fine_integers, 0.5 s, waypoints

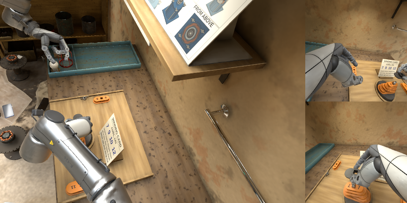R 557 74 995, 22 64 -74, 94 -33 0, 11, tips 15 31 134, 17 68 135, 7 48 68, -11 47 60. L 624 357 1060, -14 -75 -64, -98 19 0, 20, tips 14 -25 134, 16 -76 135, 7 -47 80, -11 -44 71. Camera 409 -359 1674, 51 39 -76, 75 -64 18
55696,7381,99544,-21165,-14998,-8198,1095,1539,3124,13404,1684,6849,13549,718,4829,6767,-1080,4711,6000,62390,35656,106038,15097,-18332,7079,1969,1443,-2541,13418,1650,-7591,13507,667,-4670,7967,-1058,-4376,7082

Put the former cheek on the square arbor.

54403,9208,97293,-21177,-15014,-8150,0,1726,5142,12799,1972,4895,12892,715,4831,6808,-1079,4649,6038,62387,35610,106030,15106,-18337,7068,1990,1420,-2514,13417,1638,-7544,13500,660,-4689,7999,-1062,-4392,7065
